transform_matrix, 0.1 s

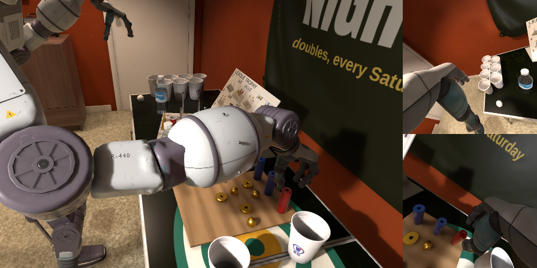R 761 -396 138, 2 1 -100, 100 3 2, 44, tips 21 26 153, 34 90 154, 9 91 155. L 314 581 374, 2 2 -100, -87 -50 -3, 119, tips 21 14 152, 30 -130 154, 6 -130 154. Base. Camera 333 -846 624, 26 81 -52, 96 -28 5
right matrix: -0.031 0.999 0.019 0.761 0.999 0.031 0.012 -0.396 0.012 0.019 -1.000 0.138; gripper: 0.044; thumb: 0.021 0.026 0.153; index: 0.034 0.090 0.154; middle: 0.009 0.091 0.155
left matrix: 0.500 -0.866 0.018 0.314 -0.866 -0.500 0.021 0.581 -0.009 -0.026 -1.000 0.374; gripper: 0.119; thumb: 0.021 0.014 0.152; index: 0.030 -0.130 0.154; middle: 0.006 -0.130 0.154
base: 0.000 0.000 0.000

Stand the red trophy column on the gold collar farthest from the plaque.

right matrix: -0.030 0.999 0.025 0.762 1.000 0.030 0.006 -0.399 0.005 0.025 -1.000 0.129; thumb: 0.022 0.026 0.153; index: 0.034 0.090 0.155; middle: 0.009 0.090 0.154
left matrix: 0.498 -0.867 0.017 0.314 -0.867 -0.498 0.020 0.581 -0.009 -0.024 -1.000 0.374
